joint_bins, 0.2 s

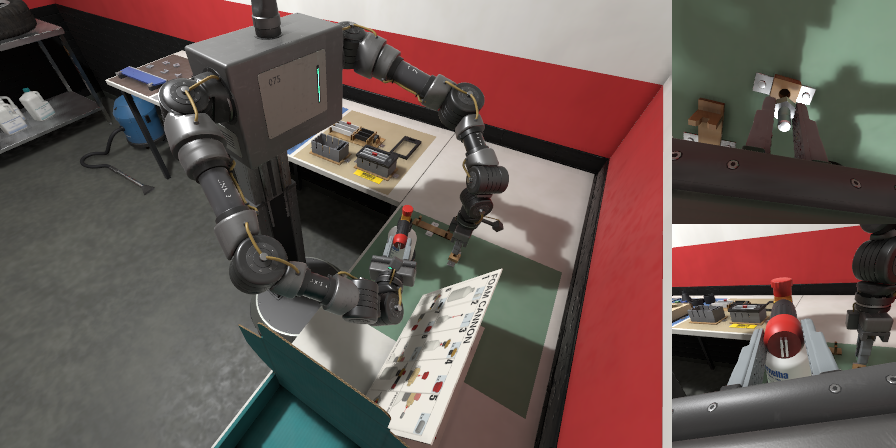R joints 62 19 -95 60 -21 71 32, 502 6 221, -43 90 2, 90 42 15, 36. L joints 73 21 -104 61 -64 -4 -36, 587 240 56, 0 -1 -100, 22 -98 1, 19. Torso joints 920. Base. Camera 775 -519 907, -48 49 -73, 72 69 -1

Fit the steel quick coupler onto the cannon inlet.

128 128 128 129 128 127 128 63 129 157 147 177 125 119 162 0 128 128 128 128
